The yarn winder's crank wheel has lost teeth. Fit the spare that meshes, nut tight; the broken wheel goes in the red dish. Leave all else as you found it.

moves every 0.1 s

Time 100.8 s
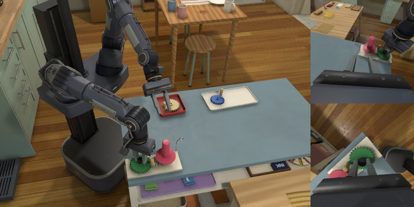C543 R482723408500600500416500554025e419654451 L507692445527561426406500465035e459622551

R501502500500551500500
R501502500501552500500
R501502500501552500500
R501502500500551500500
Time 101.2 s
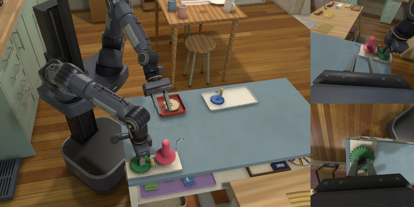C543 R482723408500600500476500597025e421653453 L507692445527561426406500465035e459622551

R500502500501551500500
R500502501501552500500
R500502501501552501500
R500502501501552501500
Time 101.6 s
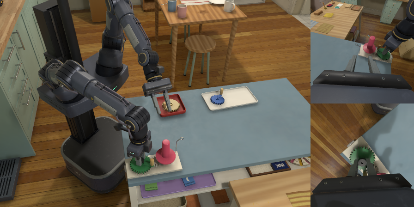C543 R482723408500600499541500591025e422651455 L507692445527561426406500465035e459622551

R500502501501552500500e497497500
R501502501501553500500
R501502501501553500500
R501502502501552500500
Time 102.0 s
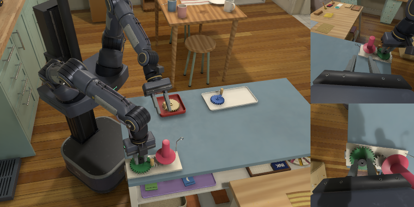C543 R482723408500600499596501528025e424651457 L507692445527561426406500465035e459622551

R501502502501552500500
R501502502501551499500
R501502502501551499500
R501502502501551499500
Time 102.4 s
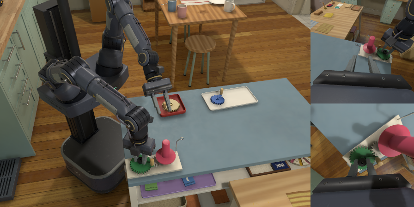C543 R482723408500600500589500454024e426650459 L507692445527561426406500465035e459622551

R502502502501552499500
R502502502501550500500
R502502501500547500500
R502502501500542500500
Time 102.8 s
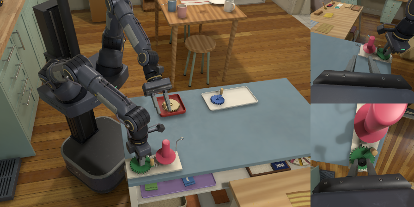C543 R482723408500600500538500408024e428649461 L507692445527561426406500465035e459622551

R502502501500539500500
R502502501500535500500
R501502501500530500500
R501501501501524500500
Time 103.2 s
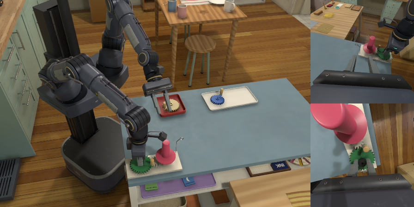C543 R482723408500600500493500400025e430649463 L507692445527561426406500465035e459622551

R501501501501514500500
R502501501500506500500
hold
hold
R502501501500501500510
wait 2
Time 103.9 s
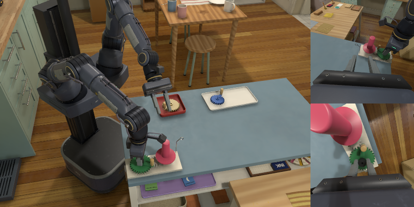C543 R482723408500600500485500401024e430649463 L507692445527561426406500465035e459622551

hold
hold
hold
R501499499
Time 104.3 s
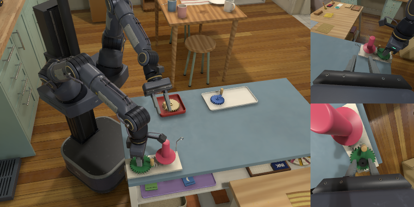C543 R482723409500600500484500401034e430649464 L507692445527561426406500465035e459622551

R501487499
R501472500500500500526
R500462502498500498500
R497459504495500495500
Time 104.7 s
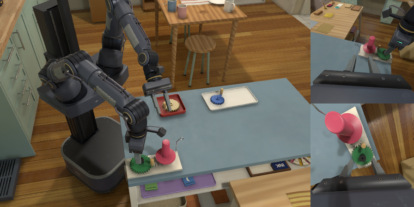C543 R482712409501600499484499401060e428645465 L507692445527561426406500465035e459622551

R493465508491500491500e463452518
R490474511488500488500e455449523
R489481513487500487500e452454525
R489485513486500487500
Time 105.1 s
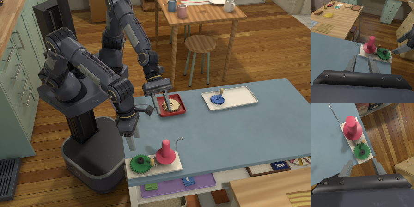C543 R477700413518597482483485403060e413626475 L507692445527561426406500465035e459622551

R490488512487500488500
R491490511489500489500
R494494508492500491500
R496497506495500494500
